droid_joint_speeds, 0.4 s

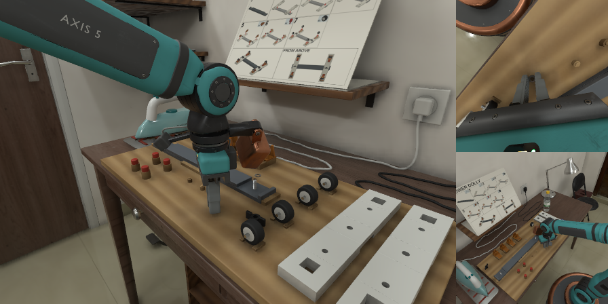R joints -16 -16 133 0 63 24, 439 107 791, 1 0 -100, 14 99 0, 14. Camera 315 -322 1084, 32 87 -38, 94 -35 -2

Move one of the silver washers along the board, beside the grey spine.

[-0.25, 0.04, -0.15, 0.00, 0.11, 0.09, 1.00]
